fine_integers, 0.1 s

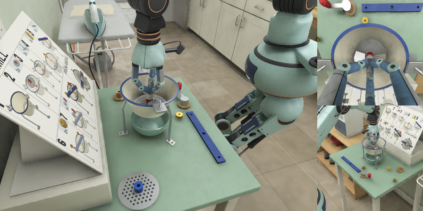R 465 379 911, 0 -4 -100, 12 99 -4, 4, tips 0 -12 145, 7 4 144, -8 4 144. Camera 392 900 1263, 7 -78 -62, -99 -10 2
46498,37861,91074,-1892,-31332,592,367,0,-1198,14465,748,415,14355,-790,423,14389

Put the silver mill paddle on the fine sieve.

46498,37862,90674,-1894,-31336,586,428,0,600,13367,-957,-781,13054,914,-773,12992
